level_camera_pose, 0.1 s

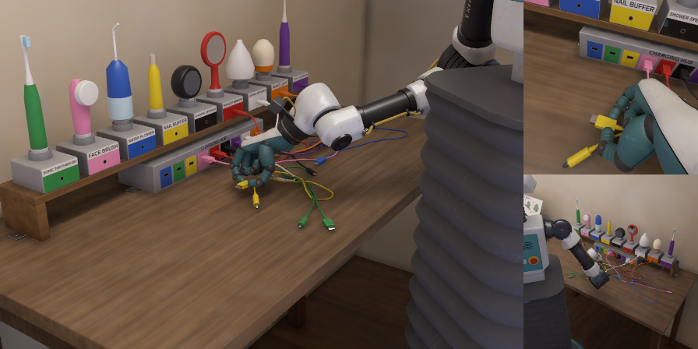R -39 515 1202, -30 89 -33, -75 0 67, 5, tips 19 32 107, 18 59 109, 7 44 64, -10 41 57, -21 41 52. Base. Camera 533, 0 38 93, 100 1 0
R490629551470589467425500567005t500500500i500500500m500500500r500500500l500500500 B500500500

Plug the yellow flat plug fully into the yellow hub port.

R489625556463589473440499580000t501522487i505478485m500501499r500501499
